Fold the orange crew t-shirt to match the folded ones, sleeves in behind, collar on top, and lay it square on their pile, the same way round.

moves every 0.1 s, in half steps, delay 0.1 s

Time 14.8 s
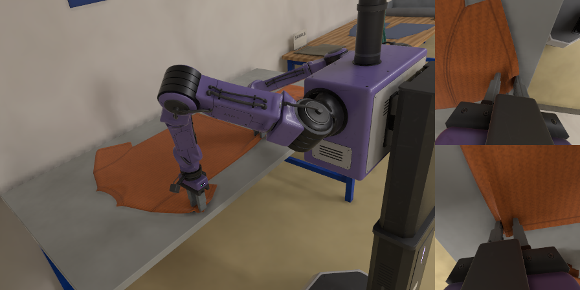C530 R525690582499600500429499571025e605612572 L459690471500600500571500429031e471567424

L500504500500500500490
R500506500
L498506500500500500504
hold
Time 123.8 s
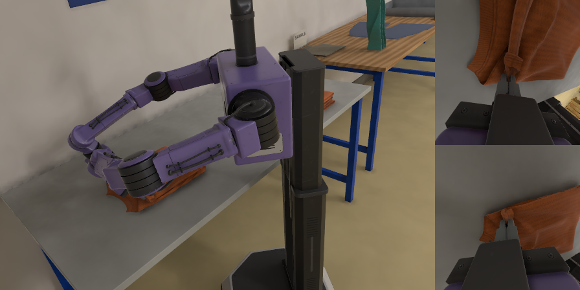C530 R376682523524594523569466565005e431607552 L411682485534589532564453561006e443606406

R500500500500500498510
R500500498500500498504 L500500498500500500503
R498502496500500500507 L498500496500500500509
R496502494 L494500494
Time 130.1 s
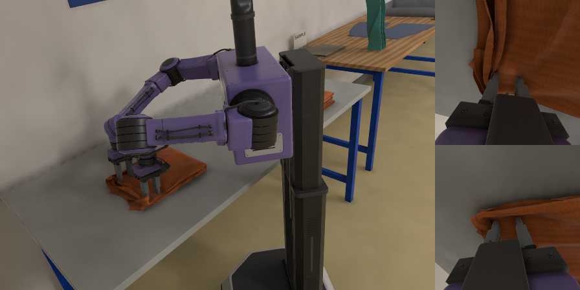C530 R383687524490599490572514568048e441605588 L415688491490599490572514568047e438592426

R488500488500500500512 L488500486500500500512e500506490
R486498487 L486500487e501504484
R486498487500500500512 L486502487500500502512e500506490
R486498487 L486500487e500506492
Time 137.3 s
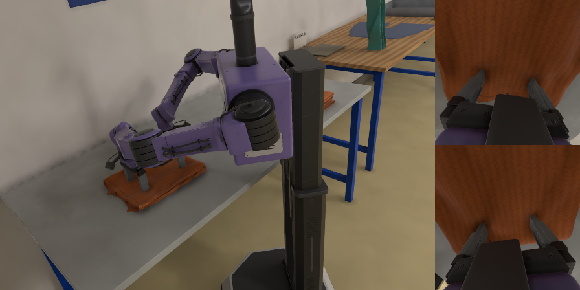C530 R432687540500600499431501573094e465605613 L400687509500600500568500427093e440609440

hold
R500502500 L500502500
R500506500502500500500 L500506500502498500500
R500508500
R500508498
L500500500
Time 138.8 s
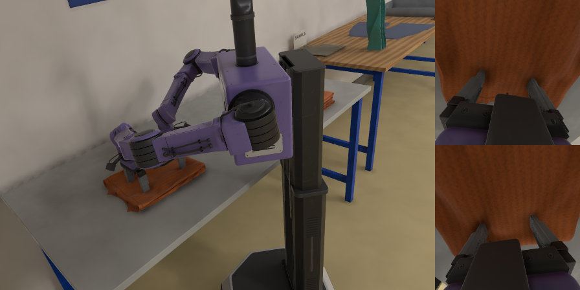C530 R432688540500600500430500572094e464606613 L400688509500600500570501429093e440609439

R496502496500488500500 L509502484500488500500
R494502496500486500500 L511502480500484500500
R492502494500482500500 L513502478500482500500
R490502494500480500500 L513504474500480498500
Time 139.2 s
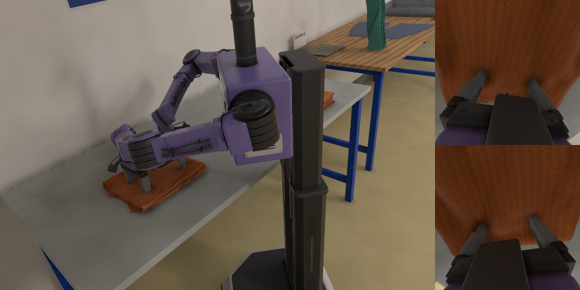C530 R431688540500600500425500567094e463606612 L401688506499600500575501434093e439608435

R486502493500476500500 L515504471500478498500
R484502493500474500500 L517502467500474498500
R482502491500472500500 L521502465500472500500
R480502489500470500500 L521504463500470500500
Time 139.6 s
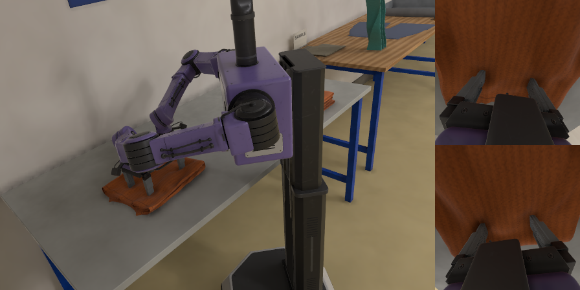C530 R429688539500600500417500556094e461606611 L404688502500600500583500444093e439606429

R478502487500468500500 L523504461500468500500
R477502485500468500500 L523504463500468498500
R475502483500468500500 L523502463500468498500
R475502481500466500500 L523504463500468498500
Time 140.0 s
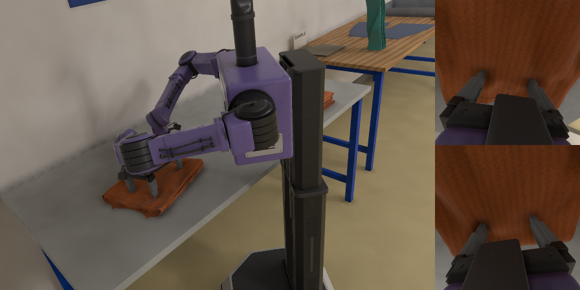C530 R426688537500600500408500540094e458606608 L408688495500600501592501460093e439603422

R475502479500466500500 L525504463500468500500
R475502477500466500500 L525504463500468500500
R475502475500468500500 L527502465500468500500
R475502473500468500500 L527504465498468498500
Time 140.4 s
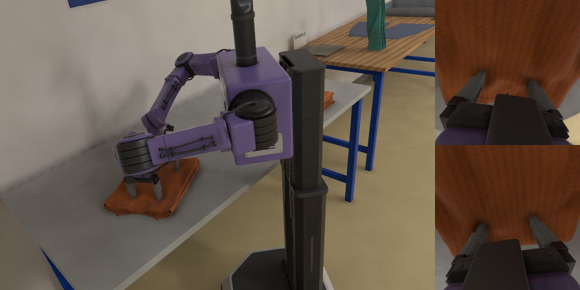C530 R422689534500600501403500524094e455606606 L411688490499600501597501476093e439600418

R475502473500468500500 L527504465498468498500
R475502471500468500500 L527504465500468498500
R477502469500468500500 L527502467500468500500
R479502467500468500500 L529504467500468500500
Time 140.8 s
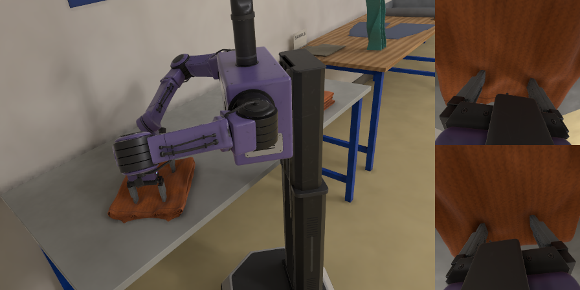C530 R418689529500600501400500504094e450606600 L416688484500600500600500497093e440596411

R481502465498468500500 L529504469500470500500
R483502465498470500500 L531504469500470498500
R485502463500470498500 L531504469500470498500
R487504462500470498500 L531504471500472498500
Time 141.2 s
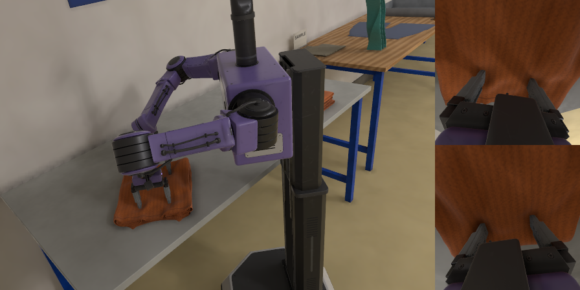C530 R415689523500600500401500486094e446607596 L421689479499600501599500515093e442593407

R489502460500472500500 L533504471498472500500
R491504460500472500500 L533504471498474500500
R495502460500474500500 L535504473500474500500
R496504458500474500500 L535504473500474498500
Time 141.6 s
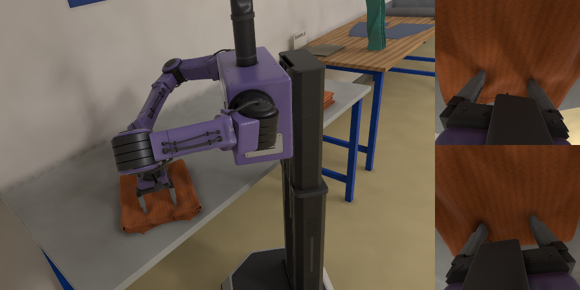C530 R413689517500600500405500470094e442607590 L427689474499600500595501530093e443590403

R498502458500474500500 L535504473500474498500
R500504458500474500500 L537504473500476498500
R504504458500476500500 L537504475500478500500
R506504458500478500500 L537504477500478500500
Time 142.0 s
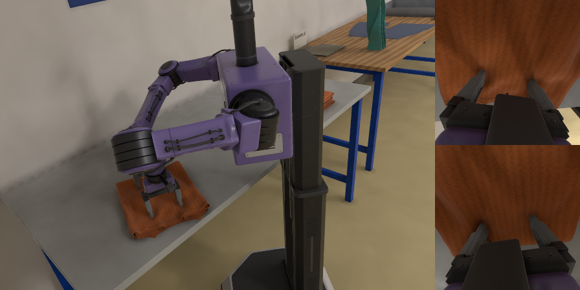C530 R413689510500600500410500456094e439608584 L432689470500600501590500544093e445588400

R509502460500478498500 L539504477498478498500
R511502460500478498500 L539504477498480498500
R515504459500480498500 L539504477498480498500
R517504461500482500500 L539504477500482500500
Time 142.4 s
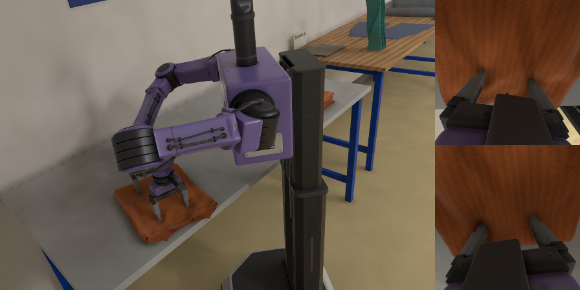C530 R414688504500600500416500446094e437608580 L438689466500600500584500554093e446586398

R517504461500482500500 L541504476500482500500
R519504463500482500500 L539504479500484500500
R519504465500484500500 L537504481500486498500
R519504467500486500500 L535504481500488498500
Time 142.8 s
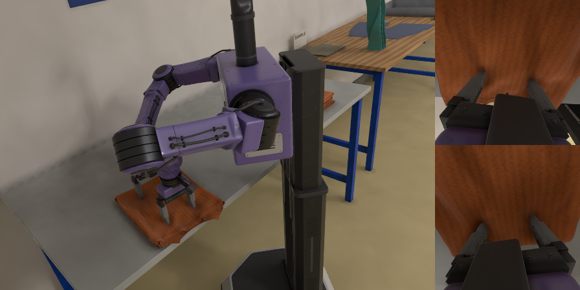C530 R416689498500600500422500438094e435608575 L444689463499600500578500563093e448584395

R519502471500488498500 L531502483500490498500
R517502473500490498500 L529504485500490500500
R515504477500492498500 L526504487500492500500
R515504481500494500500 L524504489498492500500
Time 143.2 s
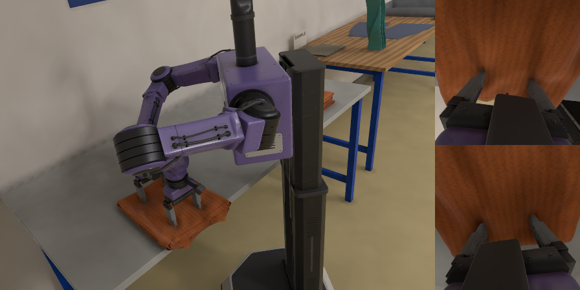C530 R420689493500600500427500432094e434608571 L450689460499600501573500568093e450583392

R513504486500494500500 L518504491
R512502488 L516504491500496498500
R508502490 L512504494500498498500
hold
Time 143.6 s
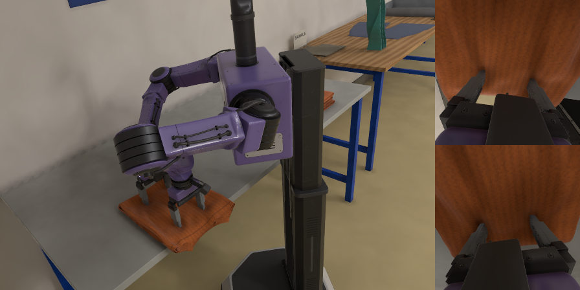C530 R422689490500600500429500430094e433608569 L453689458499600500571500571093e450583391

hold
hold
hold
hold
hold
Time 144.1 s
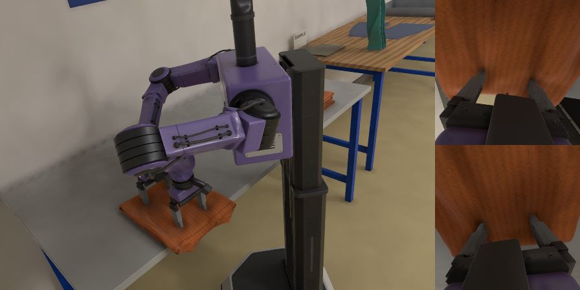C530 R422689490500600500429500429094e433608569 L454689458500600500570500571093e450583391

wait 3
R504504498 L504504496
R506504494 L506504494
R510504492 L510504492
R510504490 L510504490
R510504490 L510504490
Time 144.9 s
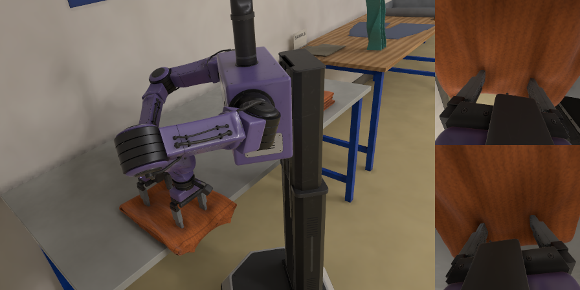C530 R423689489500600500429500429094e433608568 L455689457500600500570500571093e451583390

R508504492 L508504490
R506500494 L504500494
R504496496 L502496496
R502488498 L500488498
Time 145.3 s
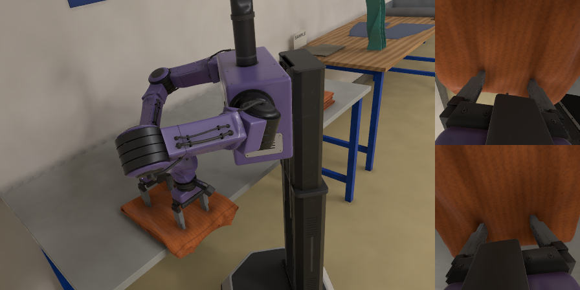C530 R424688487500600500429500429094e433608567 L456688456500600500570500571093e452582389

R502480500 L500480498
R502470502500502500500 L498470498500504500500
R502460504500508500497e500482510 L496462498500506500500
R502450508500514500500 L494450496500512500500e523470479
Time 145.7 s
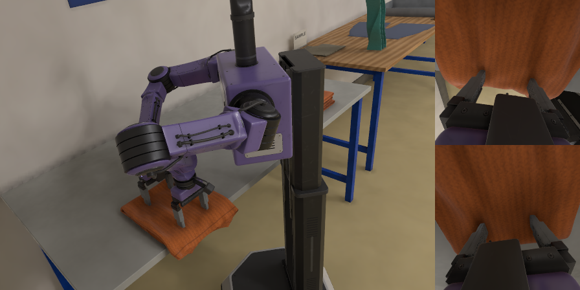C530 R424686487500600500429500430094e432606567 L456686456500600500571500571093e453580388

R502440512500522500500 L492440494500516500500e529466477
R505432516502526500500 L490432490500520500500e537464473
R507428516502530500500 L490428490500522500500e541462470
R507430516502532500500 L490430488498524500500e539466475
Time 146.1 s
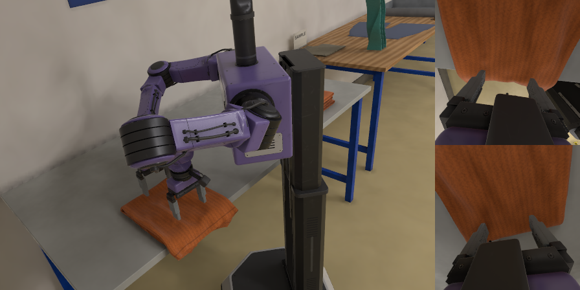C530 R425676489500600500422500438091e433601570 L455676455500600501576500565093e457575385

R507434516500532498500 L490434490500524500496
R505442514500526498500 L490444492500520500500
R504454512500520498500 L492456494500516500500
R502472506500512500500 L496474496
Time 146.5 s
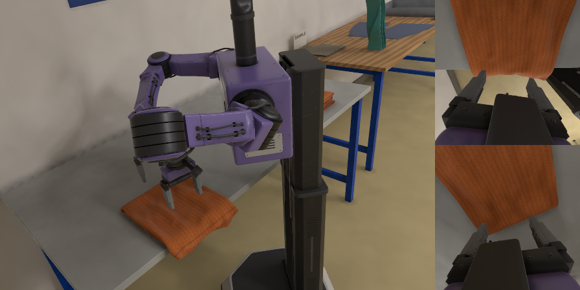C530 R426664492500600500411500454091e434591574 L453664453500600501585500553089e465569379

hold
L498496498
hold
hold
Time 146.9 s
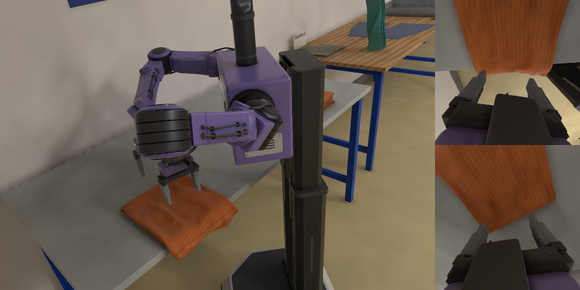C530 R426661492500600500410500457091e434590574 L452661452500600501586500551089e466568379

L500500500
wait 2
B500500498
B499500493
B497500486
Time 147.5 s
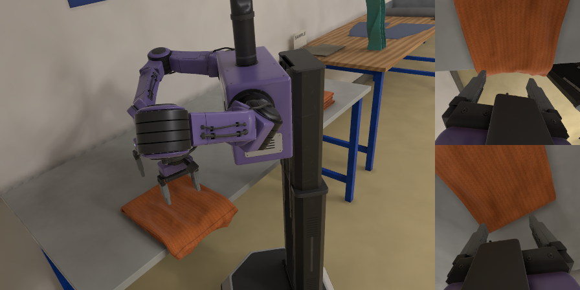C530 R426661493500600500409500457091e434590574 L452661453500600501586500550089e466568379

B496500478
R502498504 B494500470
B493500462
L500500502 B492500455
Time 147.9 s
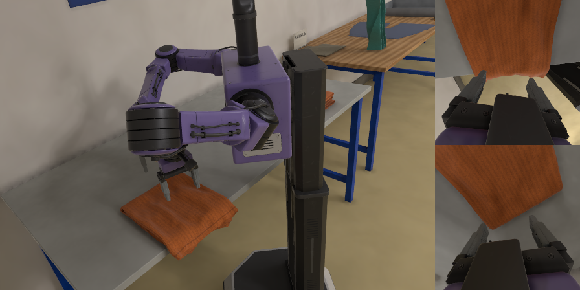C530 R428661500500600500407500464091e441590580 L452661458500600501590500544089e461568383

R500500502500502500500 B491500449
L500500502 B489501443
L500500502500502500500 B488501437
B487501432
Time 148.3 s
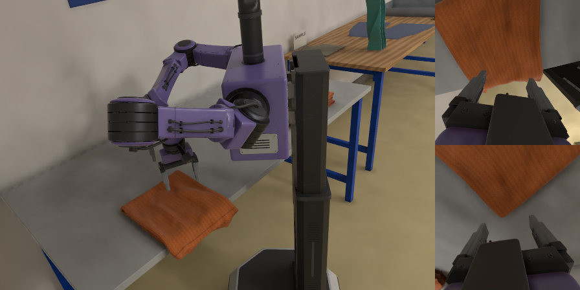C530 R436661517500600500402500482091e465589594 L451662472500600501596500527089e446568397

B487501428
B486501424
B485501421
R502500500 B484501418
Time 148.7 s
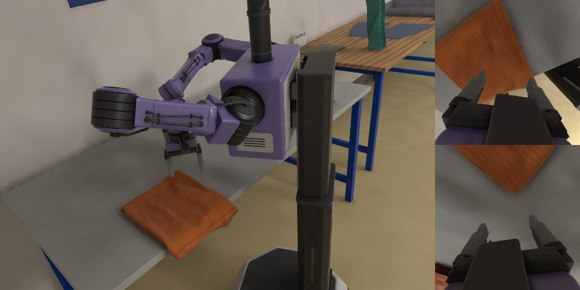C530 R450662536500600500400500504091e495589605 L455662488500600500600500505089e433568416

B484501415
B484501414
B484501413
B484501414
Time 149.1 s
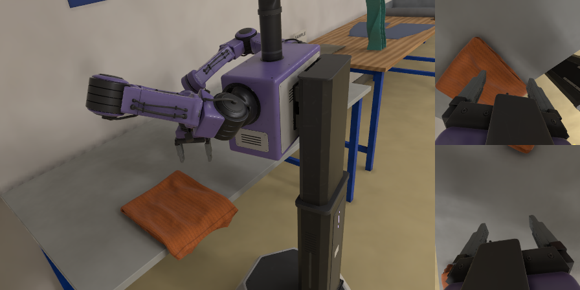C530 R470661552500600500404500529091e531589608 L463662505500600500598500480089e424568441

B484502414
B484501416
B485501418
B486501422
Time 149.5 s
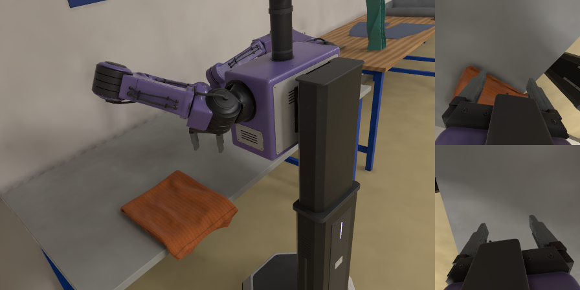C530 R491661562500600500413500549091e558589605 L473662518500600500591500459089e422568460

B486501424
B486501429
B487501434
B489501440
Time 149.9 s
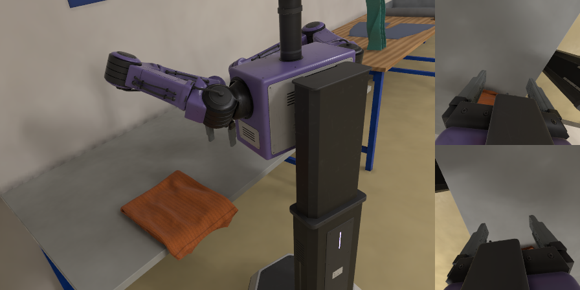C530 R515661568500600500427500568091e594589591 L488662529500600500579500438089e424568489

B490501445
B491501452
R498500500 B492501459
L500500498 B494501466
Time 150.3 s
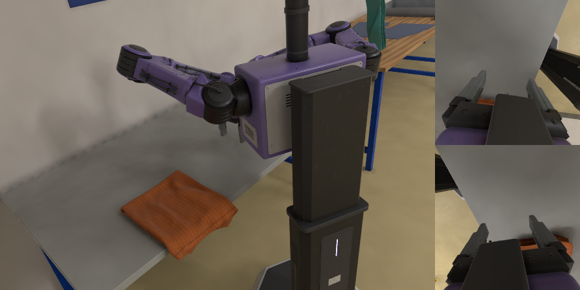C530 R529662569500600500437500577091e608589582 L496662533500600500570500428089e428568500

B495501472
R498500500 B496501480
L498500500 B498501488
R498500500 L498500498500498500500 B498501496
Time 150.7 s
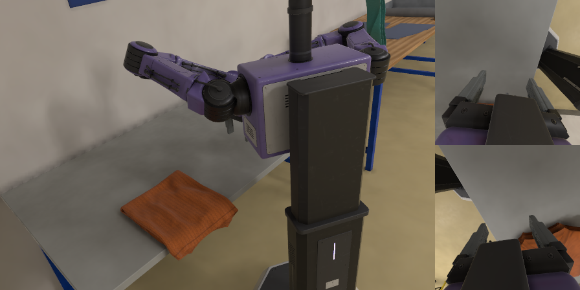C530 R537661568500600500443500582091e619589574 L502662535500600500564500423089e432568509

B494501499
B485501500
B474501501
B464500504
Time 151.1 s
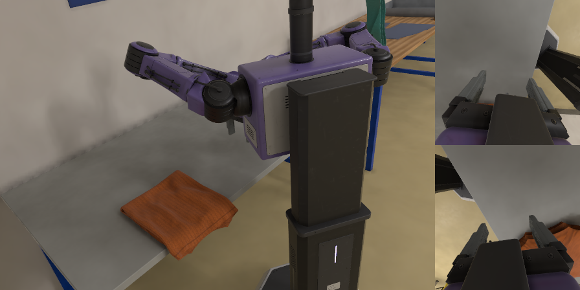C530 R539662564500600500444500583091e621589568 L503662531501600500564499423089e433568505

R502496492 L502496494 B455500506
B447500504
B440500503
B435500503
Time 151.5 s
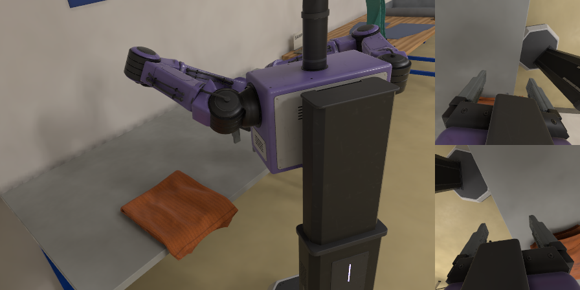C530 R543662542500600500443500582091e625589547 L508662509501600500564500423089e438568483

B432500503
B431499503
B431499503
B432499501
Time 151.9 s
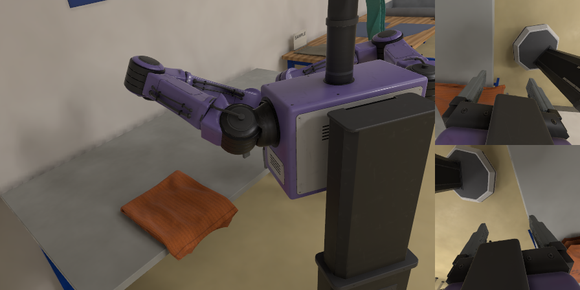C530 R549661517500600500443500582091e630589526 L514661484500600500565500424089e443568462

B435500500
B440500500
B447500500
B455500501
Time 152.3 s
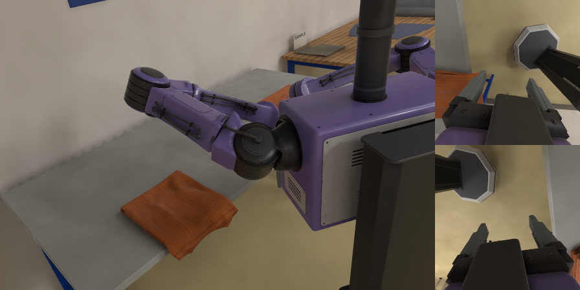C530 R556661488500600500443500582091e638589495 L521661455500600500565500424089e451568429

B464500500
B474500500
B484500500
B494500501
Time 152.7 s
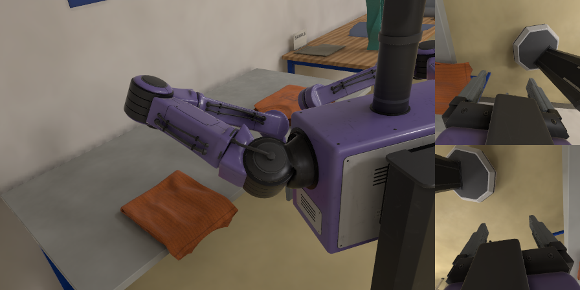C530 R558661477500600500443500582091e640589484 L523661444500600500565500424089e453568419

B500500507
B501500517
B500500530
R498498496500498500500 B500500542
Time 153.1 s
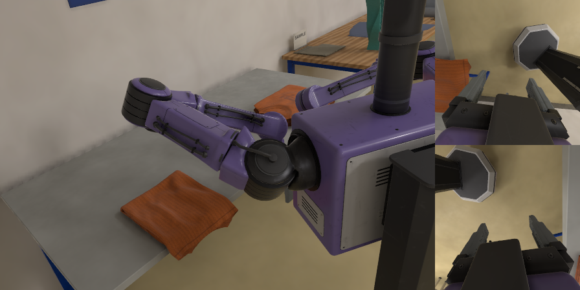C530 R554662476500600500439500579091e635589486 L520662442500600500569500427089e452568411

L498498494 B500500553
B500500562
B500500570
R498500500 B500500575
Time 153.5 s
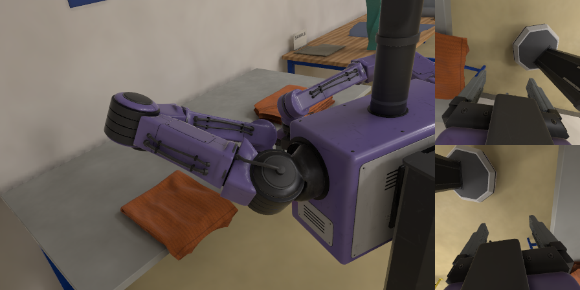C530 R537661471500600500425500567091e615589495 L510661431500600500580500440089e448568389

L500500498 B500500578
B500500580
B500500579
B500500576
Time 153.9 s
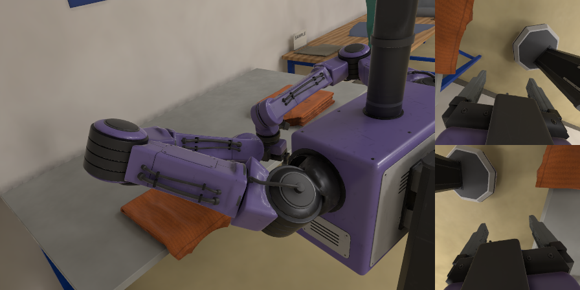C530 R516661459500600500412500548091e587589501 L500661414500600500592500460089e449568360

B499500572
B499500566
B500500557
B500500547
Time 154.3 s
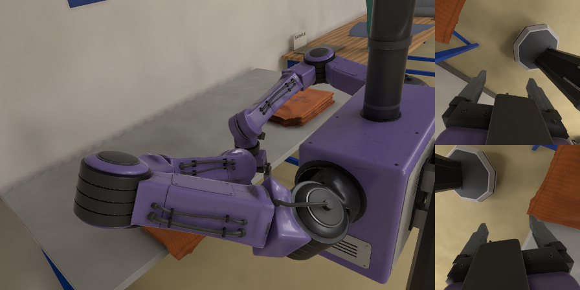C530 R502661447500600500404500530091e563589502 L495661399500600500598500479089e455568336

B500500536
B500500525
R502500502 L502500502 B500500512
L502500504
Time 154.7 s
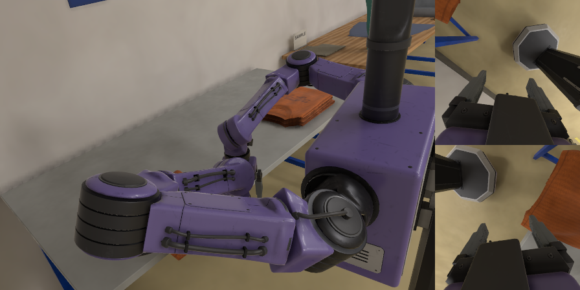C530 R497661441500600500402500522091e554589500 L493661393500600500599500487089e459568326

hold
R502500502
hold
R500500500
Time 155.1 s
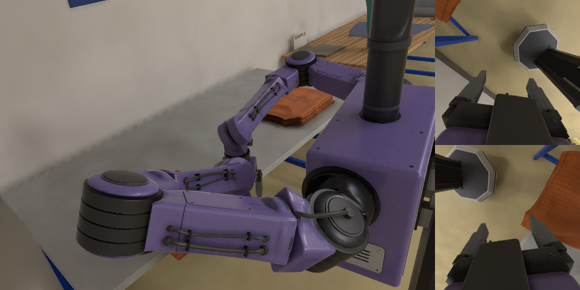C530 R497661441500600500402500522091e554589501 L494662393500600500599500487089e459568327

hold
hold
R500504502502502506500 L494504504502502506500
R500508504506504510500 L486506511504504510500
R498512506509506516500 L479510515509506516500
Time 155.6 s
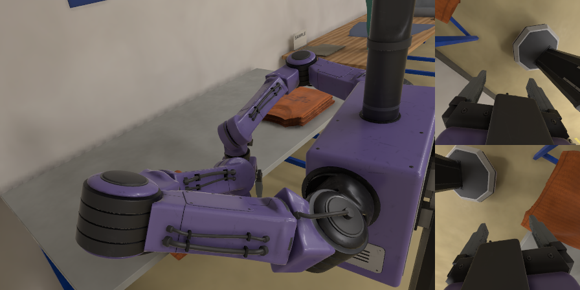C530 R497662441498600501403498522091e555589501 L493662394499600501599501486089e459568328

R498514508511506520500 L471512519511508520503
R496516510513508524500 L465516521513508526500
R498518510515508527500 L461518525513510528500
R496518512515510529500e506508504 L459518528513510530500e495506528
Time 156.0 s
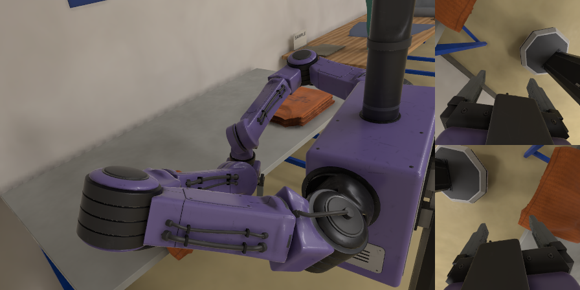C530 R497664443487599508404486526091e556589502 L488664397487599507597514482092e459567331

R496520512517510531500e504510504 L459518530515512531500e493510528
R497522514517510533500e500512500 L457518530517512533500e493514528
R497522514519510533500e494512498 L457518530517514535500e491516530
R496522512519510533500 L457518526519514537500
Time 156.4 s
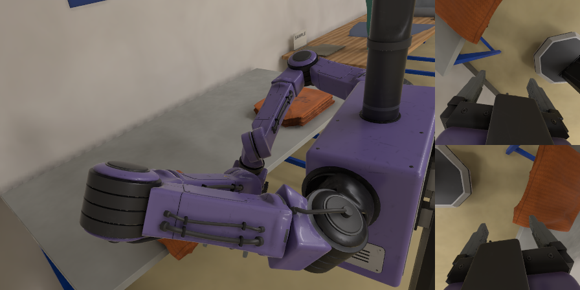C530 R496668445470594518411466529091e556591502 L481667402470594517592533478092e458569336

R496522512519512533503 L457518526519514537500
R496522512519512535500 L459518526519512535500
R496522512519512535500 L461520525517512535500
R496522512517510533500e478530487 L463520525517512535500
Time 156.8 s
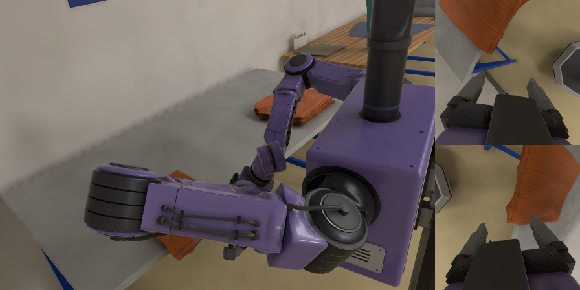C530 R496672447454583531421446530094e553593500 L474671406453584529581553476092e456573341

R496522512517510531500 L467520523517512533500
R494522512517510531500 L469520521517512533500
R494522512517510531500 L469522519517512533500
R492524512517510533500e477552475 L471526519517512533500
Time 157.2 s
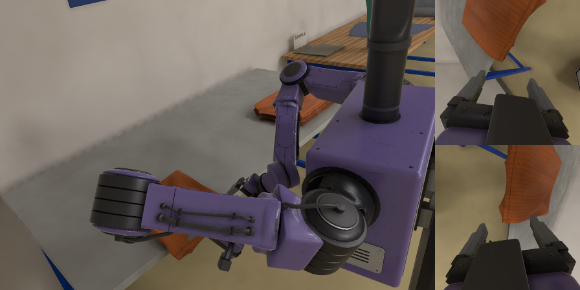C530 R495675449443572541433431528094e550598498 L468674410442572539569569477092e455578345

R492528512519510533500e481562477 L471530519517514533500
R493530514519510535500 L473532519517514535500
R493532514519510535500 L473532519517514537500
R493530514519512535500 L475534517517512537500e501568538
